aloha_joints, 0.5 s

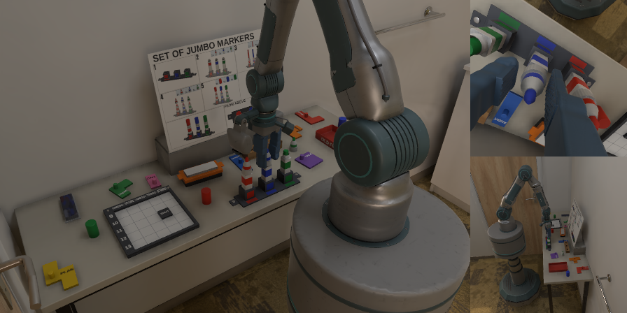R joints 15 31 133 2 16 -19, 402 -95 108, 0 1 -100, -3 100 1, 36. Torso joints 251. Base. Camera -233 610 784, 60 -56 -57, -70 -72 -2
[0.258, 0.534, 2.326, 0.038, 0.286, -0.327, 0.40, 0.251, 0.000, 0.000, 0.000]

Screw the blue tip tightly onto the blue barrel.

[0.292, 0.523, 2.357, 0.024, 0.270, -1.467, 0.40, 0.251, 0.000, 0.000, 0.000]
